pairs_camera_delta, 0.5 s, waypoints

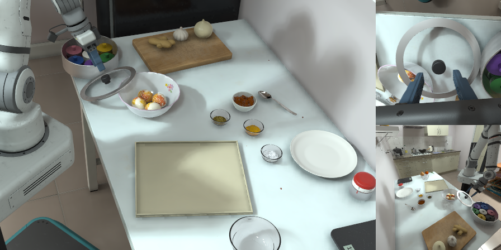R -283 -192 1630, 34 79 51, -42 -36 83, 50. Base. Camera 1086, 7 -74 -67

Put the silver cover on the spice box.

position x=+16 y=+38 z=+26 rotation rx=-0.2 ry=+0.7 rz=+0.0 | base forward=+0 left=+0 turn_left=+0.0
